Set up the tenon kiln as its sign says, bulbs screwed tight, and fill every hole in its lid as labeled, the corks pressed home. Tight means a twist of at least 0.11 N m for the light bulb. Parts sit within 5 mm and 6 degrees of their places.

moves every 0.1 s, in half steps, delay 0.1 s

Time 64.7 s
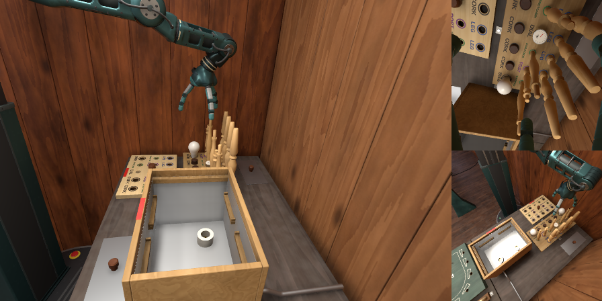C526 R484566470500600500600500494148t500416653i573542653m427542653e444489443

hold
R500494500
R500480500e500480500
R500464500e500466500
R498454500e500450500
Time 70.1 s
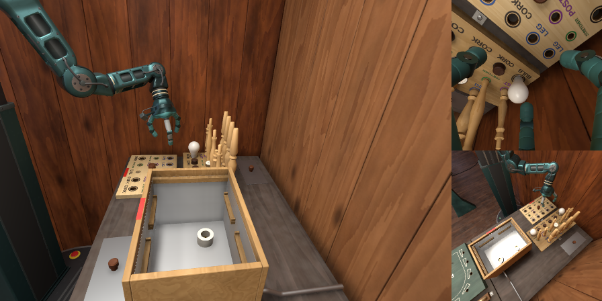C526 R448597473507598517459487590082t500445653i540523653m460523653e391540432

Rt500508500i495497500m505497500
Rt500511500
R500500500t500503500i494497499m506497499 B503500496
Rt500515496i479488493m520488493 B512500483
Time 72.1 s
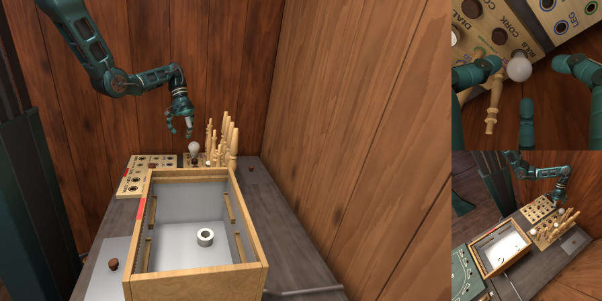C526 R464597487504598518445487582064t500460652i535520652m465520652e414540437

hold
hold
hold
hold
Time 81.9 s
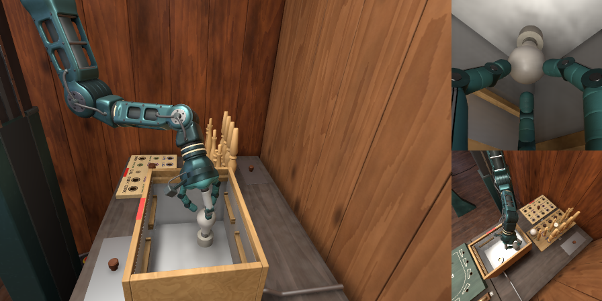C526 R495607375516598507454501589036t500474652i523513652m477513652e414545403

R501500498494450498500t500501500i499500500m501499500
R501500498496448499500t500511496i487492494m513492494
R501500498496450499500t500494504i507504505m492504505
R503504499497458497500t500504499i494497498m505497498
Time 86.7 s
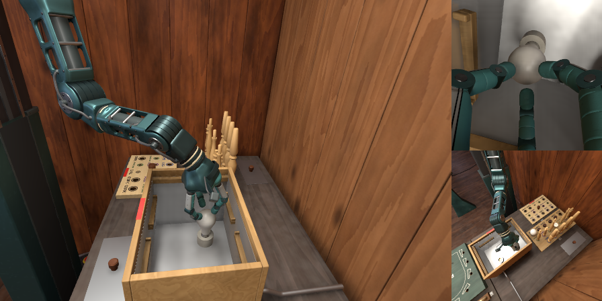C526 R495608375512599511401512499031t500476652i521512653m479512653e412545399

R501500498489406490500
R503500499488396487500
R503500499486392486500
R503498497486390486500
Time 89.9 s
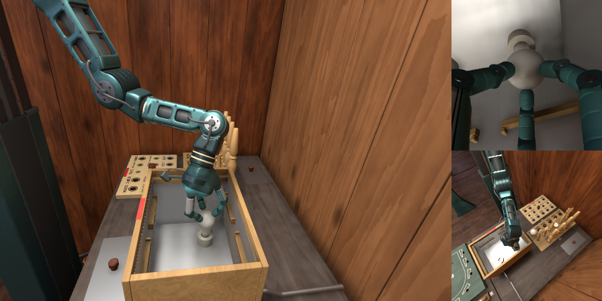C526 R496610375514598511574483565032t500476652i522513653m479512652e439534397

R501504498516614514500i497498499
R500506500515614516500
R500504500516612514500t500502500
R500504500516614514500
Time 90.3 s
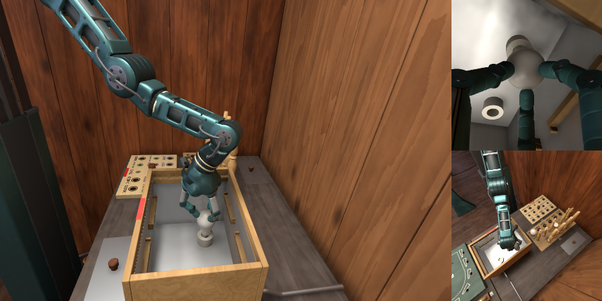C526 R496611375513599510598488487032t500475653i521512653m480512652e449525388

R500504500516614514500
R500504500516614514500t500504499m501500501
R500504500515614512500
R500504500515612512500t500505498
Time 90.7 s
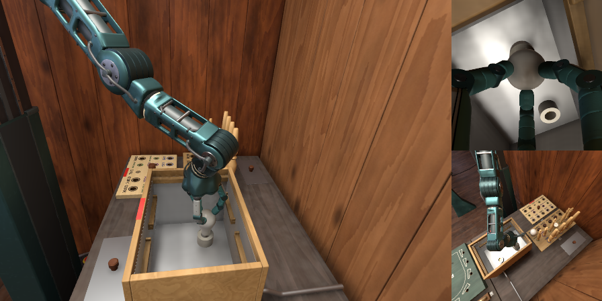C526 R496611375513599510557501418033t500474654i520512652m479512653e446525382

R500504500517612513500t500506498i498499499
R500504500517612513500
R498506499515614512500t500506498
R498506499515614512500m502499500
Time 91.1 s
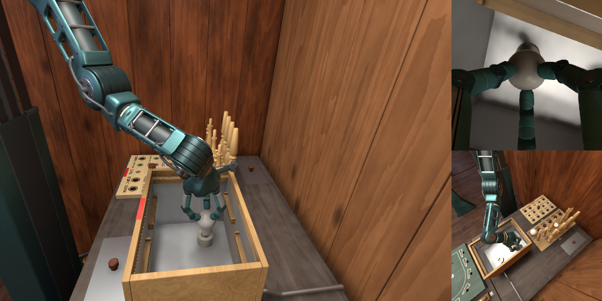C526 R496611375512599510477513403031t500476653i519511651m478512653e431536385

R498506499517614513500i499499501
R497506501517612513500m503498499
R497506501515610512500t500503499i500500501
R499508502513606511500m504498498
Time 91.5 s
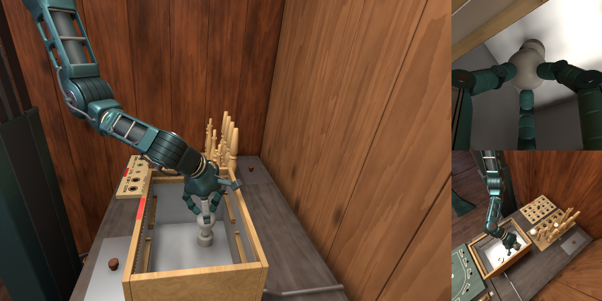C526 R496611375512599511413516454030t500478652i519511652m478513654e418543394

R499506502513600511500t500502499i500500501m505497498
R499506502512586509500i500500501
R501506503510570508500t500501500i500500501m505497498
R502506501507544505500
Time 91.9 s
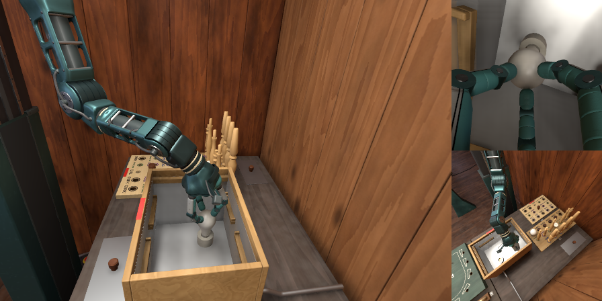C526 R496611375512599511402511516029t500478652i520512653m479512653e413545400

Rm504498498
Rt500499500
R501506503499502502500
hold
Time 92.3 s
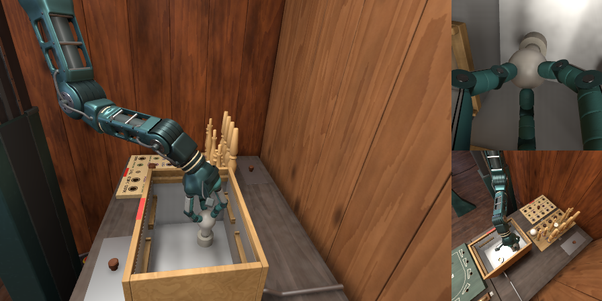C526 R496611375513599511403510524029t500478652i520512653m480512652e412545400

Rt500499501
Ri500500499
R500498500t500499501
R496488499502498501500t500498501
R498486499499480497500m502499499
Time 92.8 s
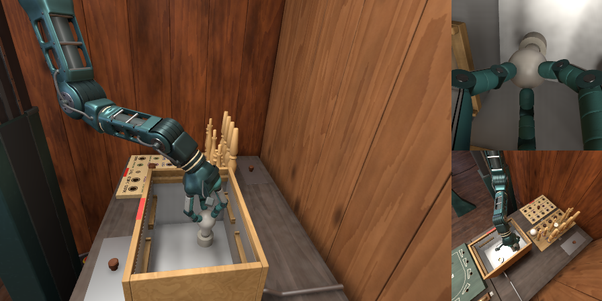C526 R495610375512599510403510524029t500477653i521512652m481511652e412546400

R498492499495454496500m499501501
R498498499492430493500t500500499m497501501
R500500500491414490500
R503500499487402489500
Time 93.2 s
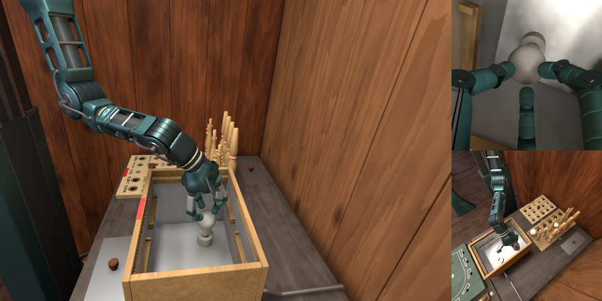C526 R495609375512599511402514485030t500476653i520512652m481511652e415544397

R503500499485394488500
R501500498487390489500
R501500498487390489500
R501500498488388487500
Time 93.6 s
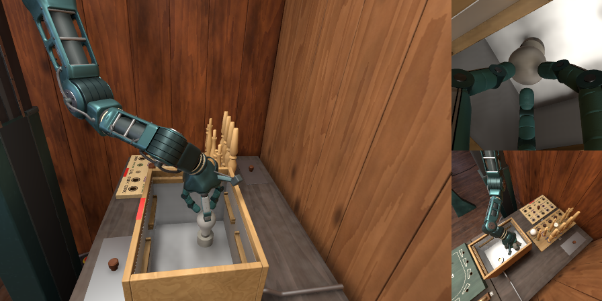C526 R495609375512599511444515419030t500476652i520512652m480512652e426539388

R500500500488388487500
R502500501485388488500
R502500501485388488500
R500498500487390489500
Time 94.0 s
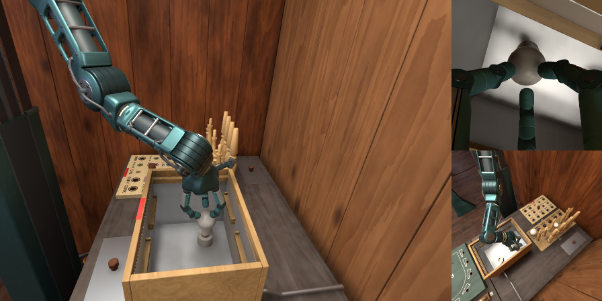C526 R495609375513599510525507403030t500476652i520512652m480512652e440530383

R500498500487390489500
R501500503485390488500
R501500503485390488500
R501498503485390488500
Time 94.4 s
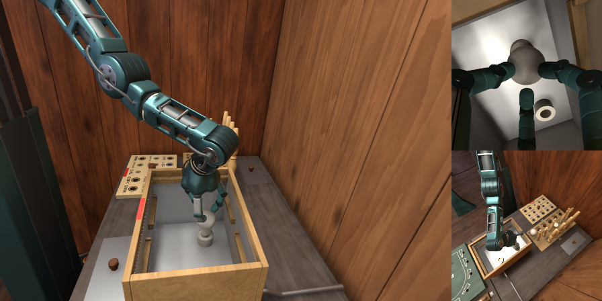C526 R495609375513599511588494453030t500476652i520512652m480512652e448525386

R500498500485388488500
R499500502485388488500
R500500500485390488500
R500500500485390488500
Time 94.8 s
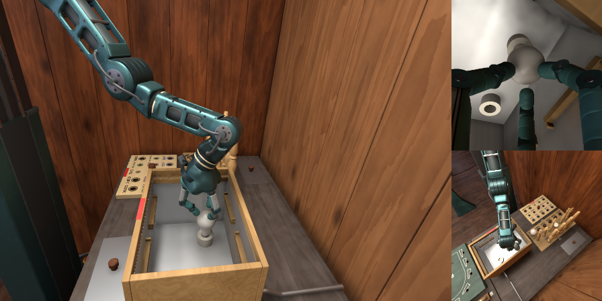C526 R495608375513599511593484534030t500476652i520512652m480512652e443531394

R497502501485390488500
R497502501485390488500
R499500502486390486500
R500502500487402489500
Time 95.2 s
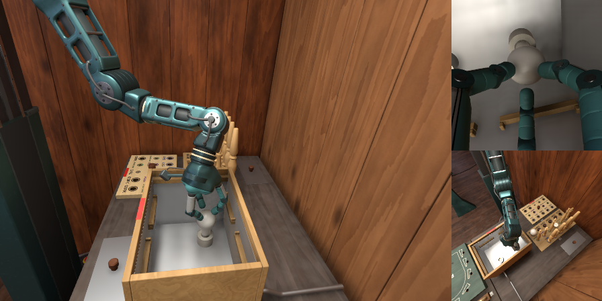C526 R495609375512599511535485592030t500476652i520512652m480512652e429540400

R498506499488420491500
R500510500494448493500
R501516503497478497500
R501514503502508501500
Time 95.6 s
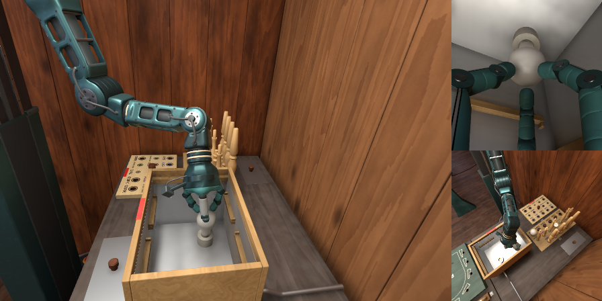C526 R495610375512599511484491598030t500476652i520512652m480512652e422543402

R501508503505538504500
R502506501510568508500t500503499i496498498m504498498
R502506501513594511500t500505498i493496497m507496497
R502506501515608512500i493496498
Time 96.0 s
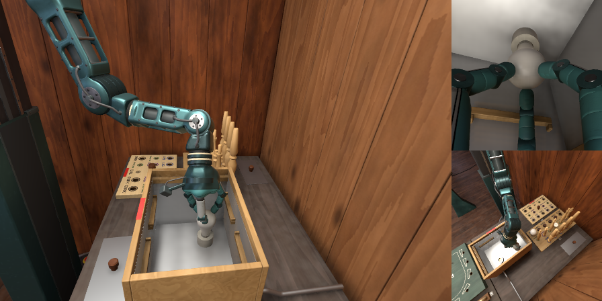C526 R496611375512599511519486597030t500477652i520512652m480512652e431539400

R502506501514612514500t500504499
R502506501513614516500i494497498
R502506501513614516500
R501506498516614514500
